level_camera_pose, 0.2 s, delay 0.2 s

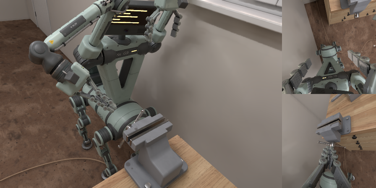R -51 399 459, 79 60 -8, -58 71 -40, 0. L 106 260 703, 0 100 0, -78 0 -62, 116. Camera 1445, 7 60 80, 99 -11 0
R487600365579560492442571460000 L526565426500600500422500438116

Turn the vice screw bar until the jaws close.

R495604362589544488454581463000
